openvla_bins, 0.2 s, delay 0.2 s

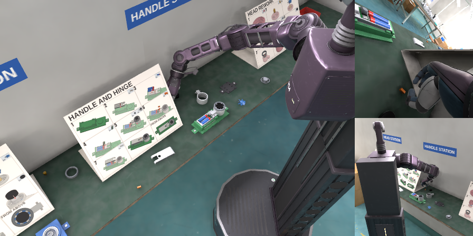R -24 -85 1339, -16 59 79, -29 74 -61, 6, tips 15 26 91, 15 53 92, 6 37 63, -8 34 55, -18 33 50. Base. Camera 1025, 0 -63 -78

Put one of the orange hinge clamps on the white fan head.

128 128 128 128 128 128 19 128 128 128 128 128 128 128 128 128 128 128 128 128 128 128 128 128 128
